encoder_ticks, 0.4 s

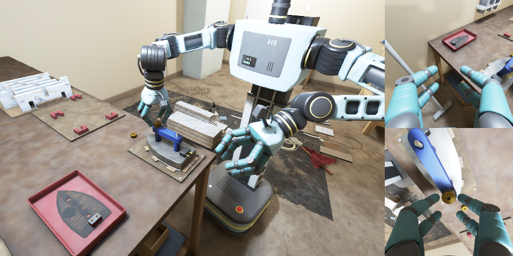R joints 79 24 -75 76 75 -103 65, 540 -135 126, -4 -11 -99, 96 -27 0, 31, tips 19 -24 131, 19 24 131, -19 22 130, -19 -22 130. L joints 71 72 -79 120 -124 36 -58, 564 200 179, 72 -39 -57, -48 -88 0, 39, tips 19 28 131, 19 -28 131, -19 -28 131, -19 28 131. Torso joints 698. Base. Camera 866 359 491, -60 -57 -57, -71 70 5
2948,2322,1190,2911,2900,873,2789,31,19,-24,131,19,24,131,-19,22,130,-19,-22,130,2857,2872,1153,3412,635,2460,1389,39,19,28,131,19,-28,131,-19,-28,131,-19,28,131,698,0,0,2048

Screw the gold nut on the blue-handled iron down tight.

2979,2346,1140,2945,2896,955,2143,32,19,-24,131,19,23,131,-19,24,131,-19,-23,130,2858,2872,1153,3412,637,2461,1388,39,19,28,131,19,-28,131,-19,-28,131,-19,28,131,697,0,0,2048
